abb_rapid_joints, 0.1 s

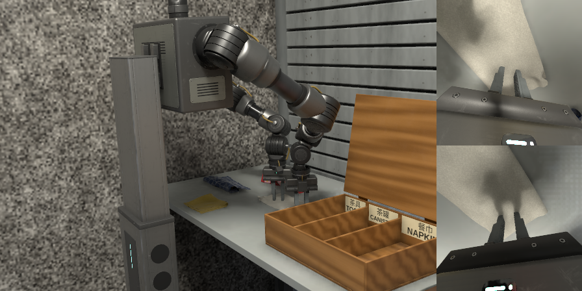R joints 55 7 -98 67 -65 -27 85, 453 -76 14, 0 -1 -100, 87 -49 0, 22. L joints 57 7 -100 66 -63 -24 12, 464 84 14, 0 0 -100, -73 69 0, 22. Torso joints 929. Base. Camera -636 -1492 639, 46 86 -21, 87 -48 -6
T_ROB_R: MoveAbsJ [55.3,7.2,-97.6,66.7,-64.6,-26.8,85.3], vmax, fine, tool0;
T_ROB_R: g_MoveTo 21.6;
T_ROB_L: MoveAbsJ [56.9,7.4,-100.1,65.5,-62.7,-23.8,12.0], vmax, fine, tool0;
T_ROB_L: g_MoveTo 21.7;
Set_torso [929.3];
Set_base [0.0,0.0,0.0];

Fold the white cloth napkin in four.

T_ROB_R: MoveAbsJ [55.7,6.9,-98.4,66.0,-64.0,-25.9,82.1], vmax, fine, tool0;
T_ROB_L: MoveAbsJ [56.1,7.8,-99.3,66.6,-63.2,-25.1,15.4], vmax, fine, tool0;
